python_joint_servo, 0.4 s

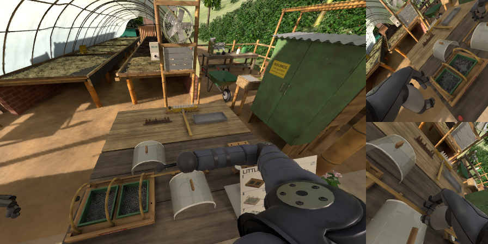R joints 42 49 -69 130 23 -104 86, 413 -212 205, -12 -11 -99, 93 -35 -7, 4, tips 15 37 125, 24 57 125, 6 56 125, -10 42 56, -22 42 51. L joints 9 59 15 126 79 -90 -5, 419 330 378, 0 0 -100, -82 58 0, 29, tips 15 -25 124, 24 -69 125, 6 -69 125, -10 -40 66, -22 -39 60. Torso joints 912. Base. Head -28 38. Camera 126 -41 775, 69 -37 -62, -48 -88 0
right.servo_j([0.736, 0.851, -1.199, 2.276, 0.404, -1.818, 1.494])
right.gripper.move(0.004)
right.move_thumb(0.015, 0.037, 0.125)
right.move_index(0.024, 0.057, 0.125)
right.move_middle(0.006, 0.056, 0.125)
right.move_ring(-0.010, 0.042, 0.056)
right.move_little(-0.022, 0.042, 0.051)
left.servo_j([0.156, 1.023, 0.265, 2.200, 1.383, -1.574, -0.081])
left.gripper.move(0.029)
left.move_thumb(0.015, -0.025, 0.124)
left.move_index(0.024, -0.069, 0.125)
left.move_middle(0.006, -0.069, 0.125)
left.move_ring(-0.010, -0.040, 0.066)
left.move_little(-0.022, -0.039, 0.060)
torso.move(0.912)
base.move(0.000, 0.000, 0.000)
head.move(-0.497, 0.672)

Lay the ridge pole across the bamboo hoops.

right.servo_j([0.718, 0.716, -1.326, 2.227, 0.220, -1.901, 1.568])
right.gripper.move(0.000)
right.move_thumb(0.017, 0.053, 0.119)
right.move_index(0.023, 0.051, 0.122)
right.move_middle(0.006, 0.049, 0.122)
right.move_little(-0.021, 0.042, 0.051)
left.servo_j([0.156, 1.023, 0.265, 2.200, 1.384, -1.574, -0.081])
left.move_index(0.024, -0.068, 0.125)
left.move_middle(0.006, -0.068, 0.125)
left.move_little(-0.021, -0.039, 0.060)
